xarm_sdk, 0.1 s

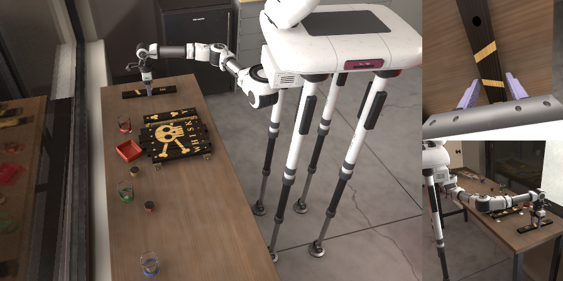R 745 -370 21, 0 1 -100, 11 -99 -1, 57. Base. Camera 568 1154 1073, -7 -72 -69, -100 10 0
arm.set_servo_cartesian([745.1, -370.0, 21.2, -179.3, 0.2, 6.4])
arm.set_gripper_position(442)
base.move(0.0, 0.0, 0.0)

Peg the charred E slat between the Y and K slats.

arm.set_servo_cartesian([745.1, -369.0, 21.3, -179.4, 0.1, 6.4])
arm.set_gripper_position(203)
base.move(-0.1, 0.0, 0.0)
